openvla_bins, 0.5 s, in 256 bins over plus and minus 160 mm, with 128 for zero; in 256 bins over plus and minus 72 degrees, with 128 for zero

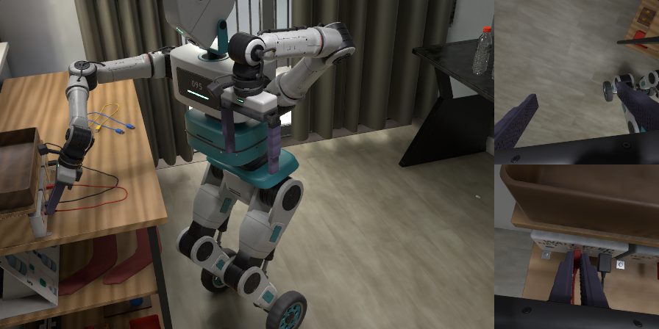R -597 133 1623, -45 82 35, -27 -50 83, 11. L 9 -16 1231, 4 85 52, -71 -34 62, 128. Base. Camera 991, -4 -85 -52

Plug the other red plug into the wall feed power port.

128 128 128 128 128 128 52 128 128 128 128 128 128 255 128 128 128
